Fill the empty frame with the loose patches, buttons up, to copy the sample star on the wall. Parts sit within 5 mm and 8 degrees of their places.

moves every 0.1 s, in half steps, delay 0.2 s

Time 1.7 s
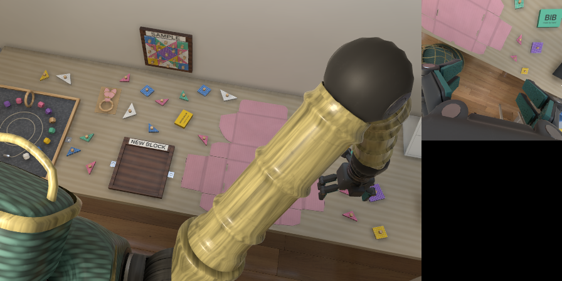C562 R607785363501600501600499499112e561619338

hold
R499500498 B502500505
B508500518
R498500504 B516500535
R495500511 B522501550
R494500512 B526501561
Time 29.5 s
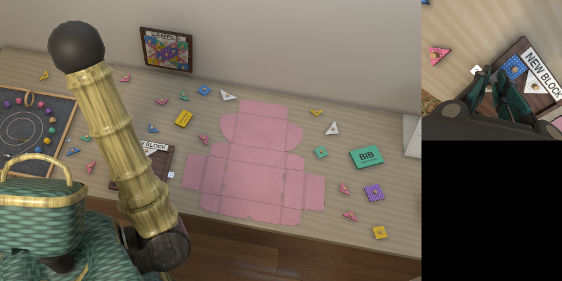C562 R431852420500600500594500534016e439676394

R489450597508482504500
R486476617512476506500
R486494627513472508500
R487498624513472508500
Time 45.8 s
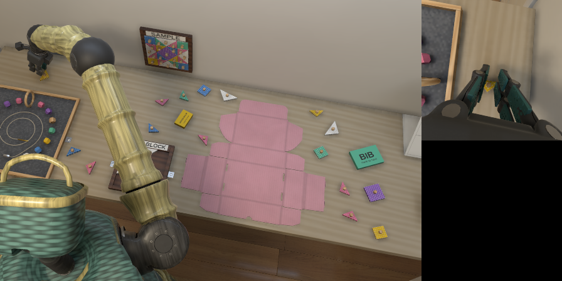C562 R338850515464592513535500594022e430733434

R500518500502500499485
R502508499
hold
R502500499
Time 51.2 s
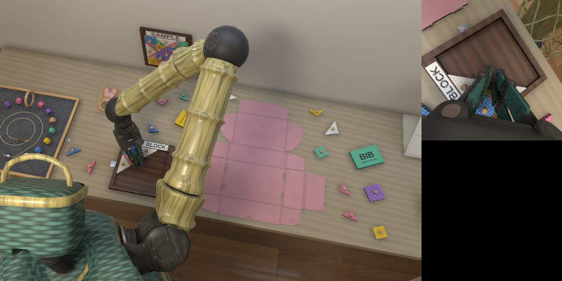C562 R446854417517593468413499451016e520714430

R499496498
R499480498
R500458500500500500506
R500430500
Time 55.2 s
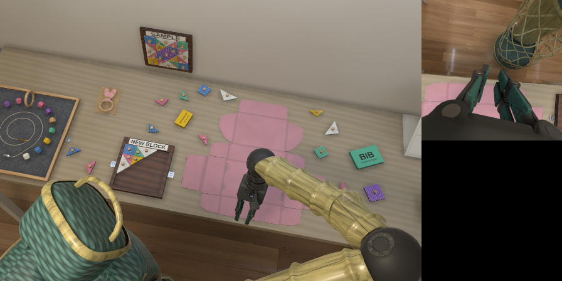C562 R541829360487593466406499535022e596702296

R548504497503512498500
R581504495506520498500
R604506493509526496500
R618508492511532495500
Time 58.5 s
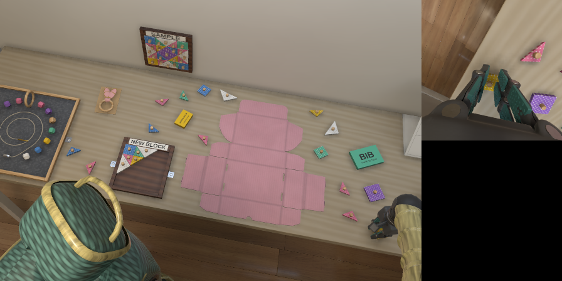C562 R659856356500600501489499599022e613729268

R500500500
hold
hold
hold
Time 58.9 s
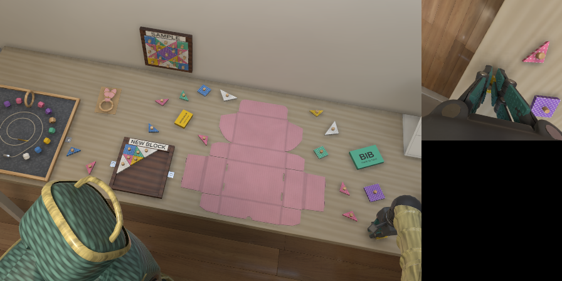C562 R659857356500600501489499599011e613730268

R498498501
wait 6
R497498500
hold
hold
R498498501
R498494501
R498472501e497494485
R491448502
R458430506500496500500
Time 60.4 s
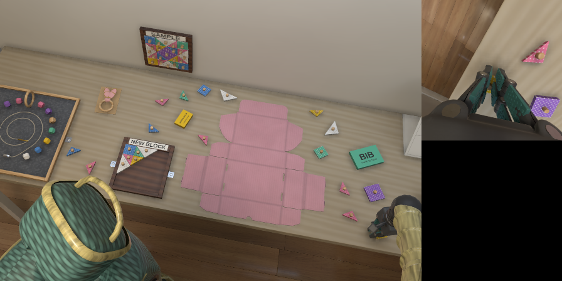C562 R659856356500600501489499599011e613729267

R421428514500490500500
R390448519500484500500e477452485
R372474522498482501500e480460497
R365492522498480501500e484468509
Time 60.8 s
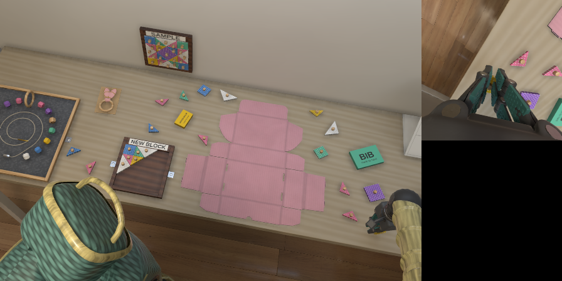C562 R648842358501600502484498599011e608719262

R366498524498480501500e486468518
R368500520500480503500e485470526
R367500521500480503500e484468532
R365498522501478502500e482468540
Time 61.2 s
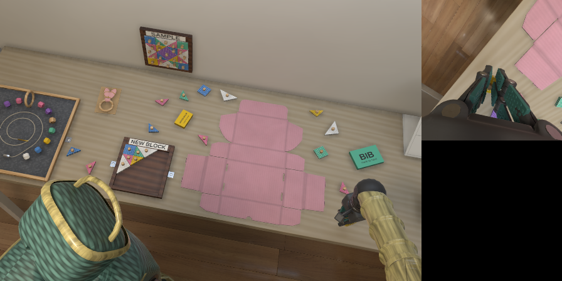C562 R620840362501600501470500595011e604712266

R366498524501478502500e481468549
R365500522500480503500e480470557
R368500523500480503500e477472564
R368500523501480502500e473472572
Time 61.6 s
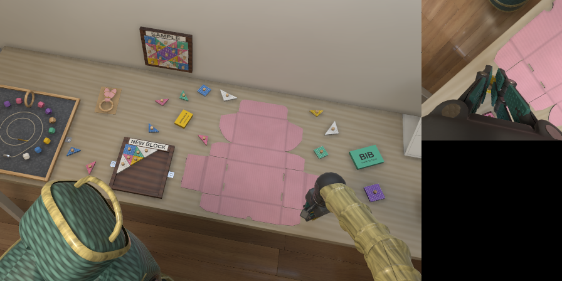C562 R591840367501600501456499590011e600704277

R365500522501480502500e470472577
R366498524501480502500e464474583
R368500523500480503500e461476588
R368500523500478503500e454478593
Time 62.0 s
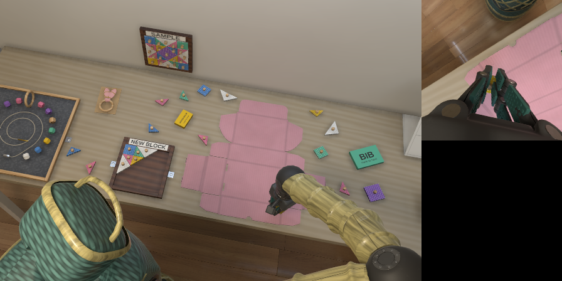C562 R563840371500600501443500582011e592697294

R368500523500478503500e449480597
R366500524501480502500e443482599
R366500524501480502500e438486598
R368500523501480502500e431490595
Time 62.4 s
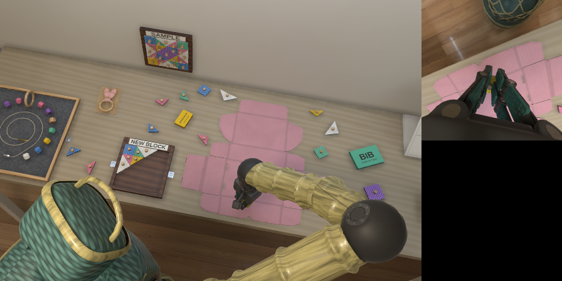C562 R535840376500600500431500573011e580691315

R369500524500480503500
R367500525500480503500
R366500527500478503500e417500590
R367500525501478502500e418506585
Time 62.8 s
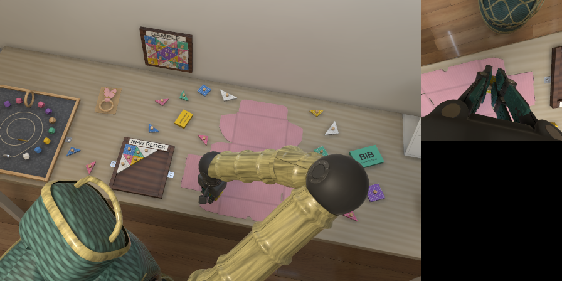C562 R507840381500600500421500562011e563688336

R367500525501480502500e418510580
R366502524500480503500
R366502524500480503500
R367500525500480503500
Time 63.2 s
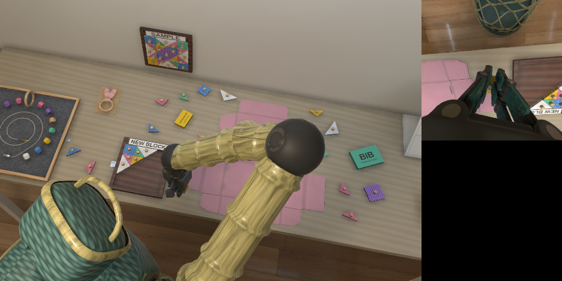C562 R479840386501600500413501549011e544690354

R367500525501480502500e416524562
R369506524501480502500e416530562
R373514523500480503500
R397532519500484503500
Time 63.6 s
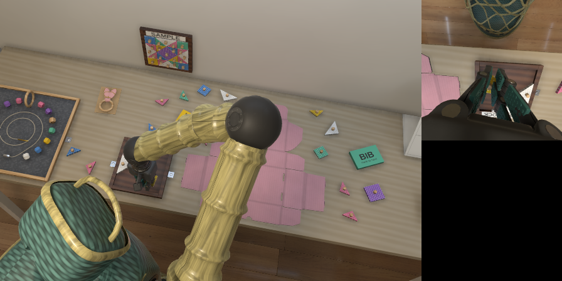C562 R451841391501600500407501536011e525694367

R425546513501490502500
R459548508
R485538503
R498520501
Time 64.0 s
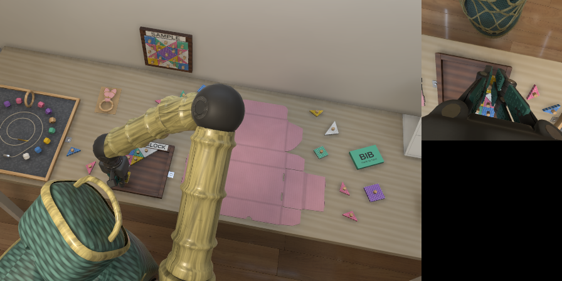C562 R432848394500600499404501526011e509701377

R500506500
hold
R498500501500498500500
R500500500
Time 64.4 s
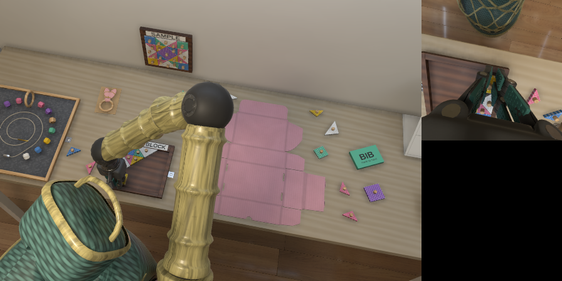C562 R431852395500600500404500526011e508702378

hold
hold
hold
hold
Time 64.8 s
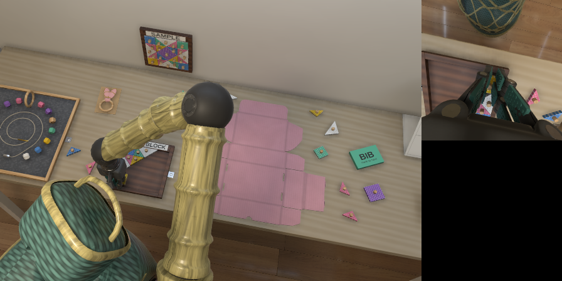C562 R431852395500600500403500526011e508702378

R500502500
hold
R500500500
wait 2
R500502500498502501500
R499506498
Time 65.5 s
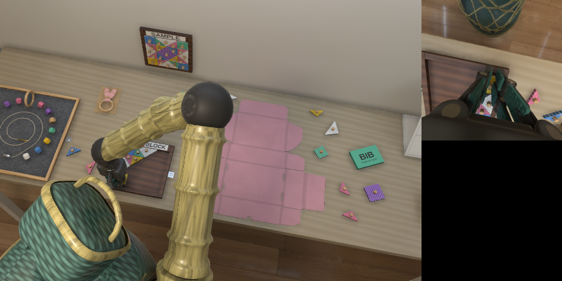C562 R431852395500600500403500526011e508703378

R499510498
R499512498
R499510498
R497508500
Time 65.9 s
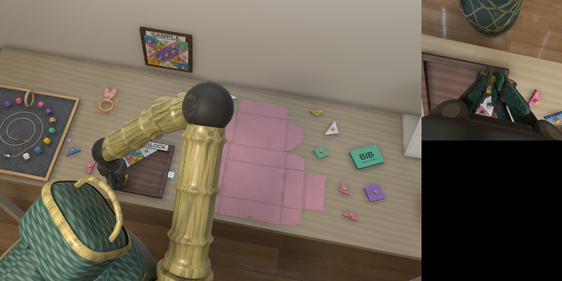C562 R431854395499600499404499526011e508704379

R496506498
R496504498
hold
hold
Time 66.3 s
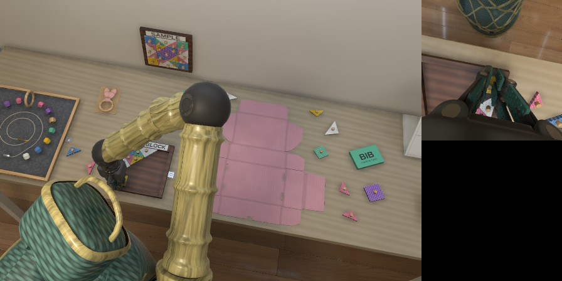C562 R431855394499600499404499526011e506704380

hold
R499500498501500502510
R497500500500500500505
R500500500500500500500
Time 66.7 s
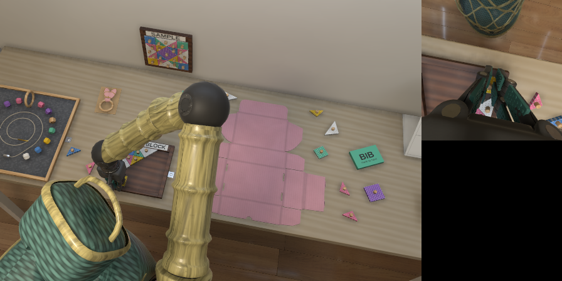C562 R430855394499600499404499526011e506704379

hold
R502486499
R500462500e525484487
R524442505500502500506e553474474
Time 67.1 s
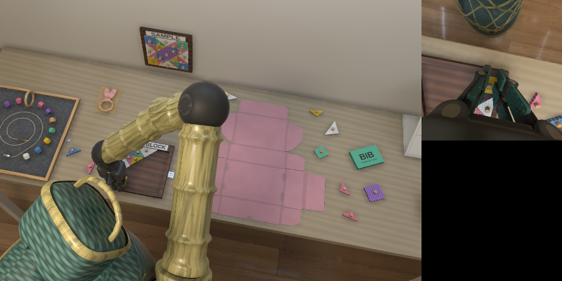C562 R430855394499600499404499526016e507704379

R561432512500506500500e585468457
R595444517500510500500e604472449
R617468521500512500500e606484452
R625490525499514498500e604494456
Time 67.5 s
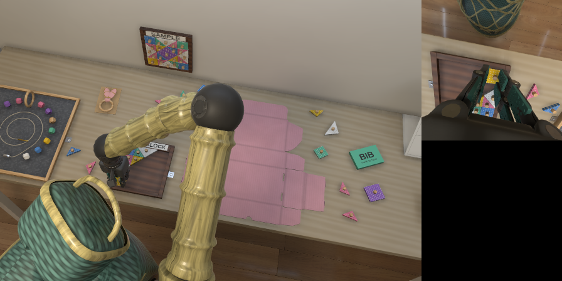C562 R439843396499600500404499529022e523697371

R628498525499516498500e600500457
R631502523499518498500e596504452
R634500523500518500500
R629502524500516500500
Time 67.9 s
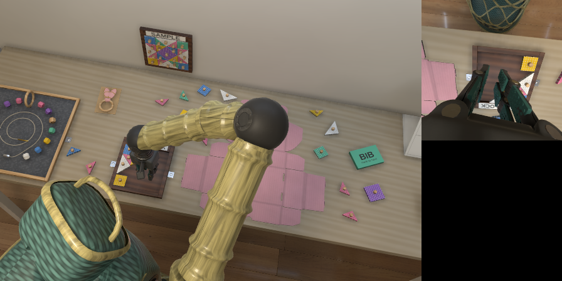C562 R466840401498600500408499539022e545697361

R629500527500516497500
R628500525500516497500e577514449
R628500525500516497500e577518446
R629502524499516498500
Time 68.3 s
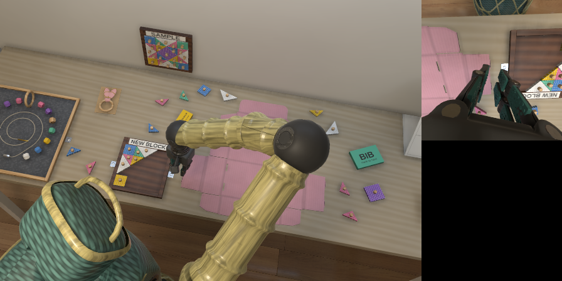C562 R494840407498600500414498550022e564700348

R631500526499516498500
R629498527500516497500
R629500527500516497500e555524453
R627500528502516499500e552528457
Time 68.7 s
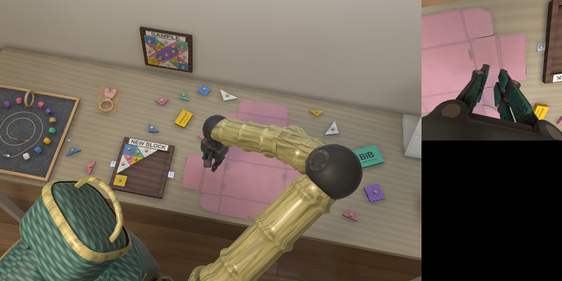C562 R522840412498600500420499561022e579705337

R629502527502516499500e548528460
R629500527500516497500e540528466
R628500525500516497500
R627498528500516497500
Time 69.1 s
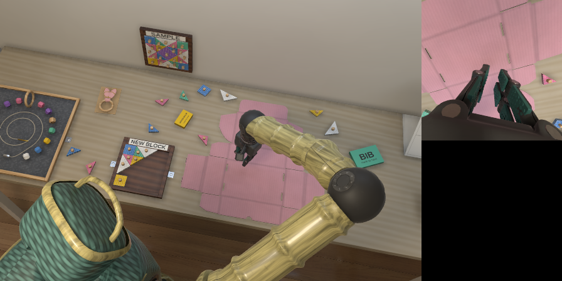C562 R550841418498600500428499570022e590711328

R629500527499516498500
R627500528500516500500e528536484
R627500528502516499500e526538488
R629502527500516497500e522538496
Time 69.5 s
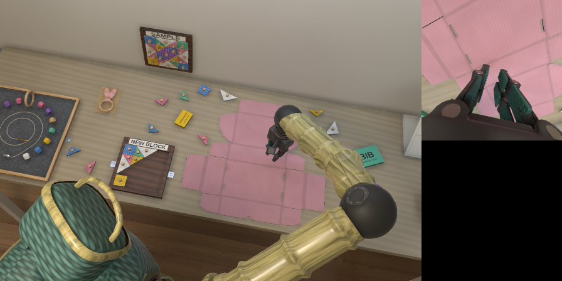C562 R578841423499600500437499578022e596719323

R627506528500516497500
R611518526500512497500
R586536519500508497500
R554544513503506498500
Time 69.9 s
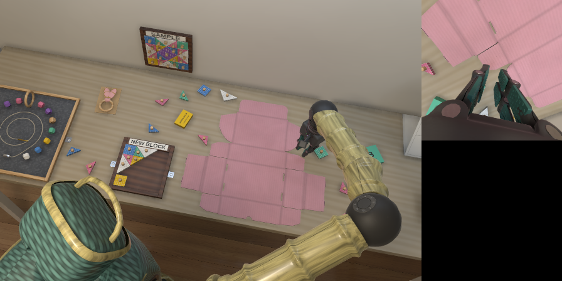C562 R606842429499600500447499585022e601728323

R522542509
R501528504
hold
R497500502
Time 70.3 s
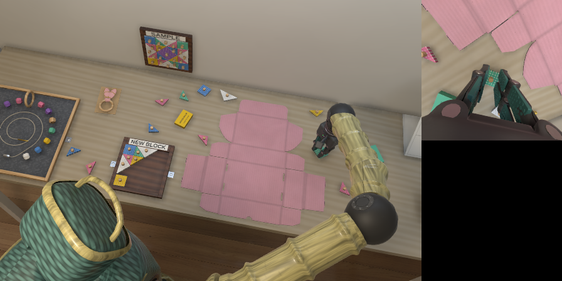C562 R616851431499600501450499586022e602734326

hold
hold
R498514501499500498500
R496528501
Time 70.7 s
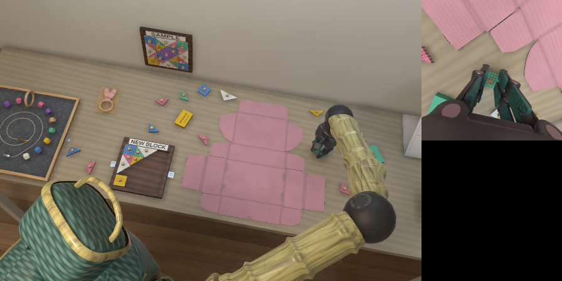C562 R616851431500600501450499586022e602734327

R496530501
R500520500500500500485
R500508500
R500502500
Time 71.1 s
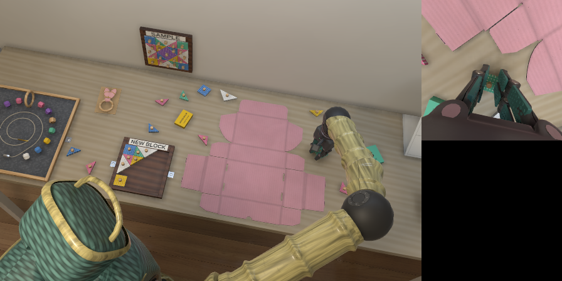C562 R616857431500600501450500586022e601736329

hold
hold
R498476501e503494490
R493450500
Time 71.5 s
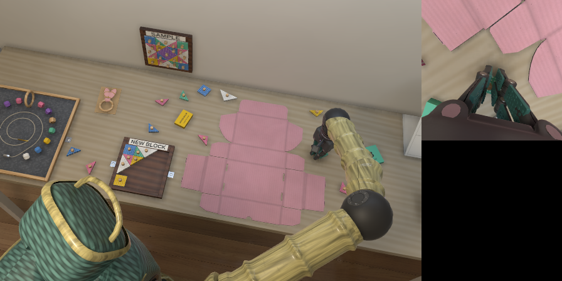C562 R616857431500600501450499586011e601736329

R464430499500504500500
R430426496498506501500
R399444497498510501500
R380472496498514501500e470448510
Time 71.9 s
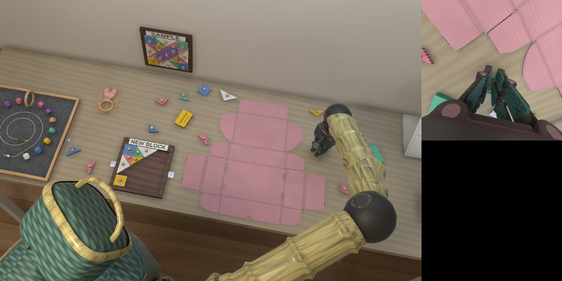C562 R611847431500600501451499587011e600728326

R371492493499516498500e465454520
R369498494500516500500
R368500493498516501500
R369498494498516501500
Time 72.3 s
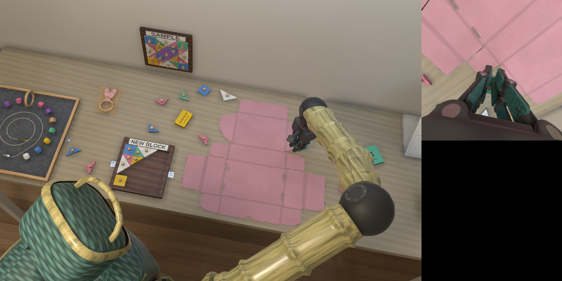C562 R586841430501600501460500592011e592717329

R370498496500516503500
R370498496500516503500e447466539
R369500494500514500500e442468543
R369500494500514500500
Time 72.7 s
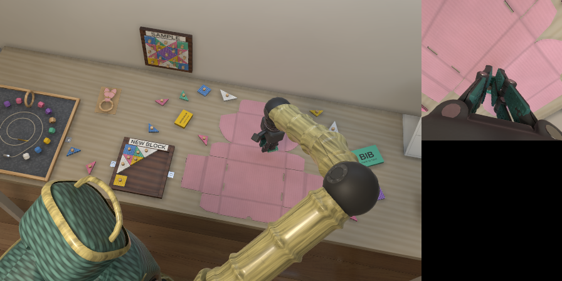C562 R558841429500600500472500596011e580708338

R369500494500516500500
R372500495500516503500
R372498495500516503500
R372498495501516502500
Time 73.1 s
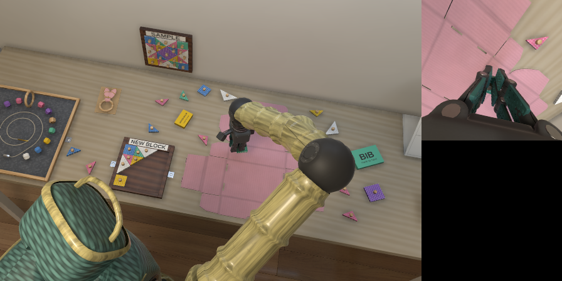C562 R530841427501600500483500598011e564700348

R372500495500516500500e414478545
R370498496500514500500
R372500495498514501500
R372500495500516503500
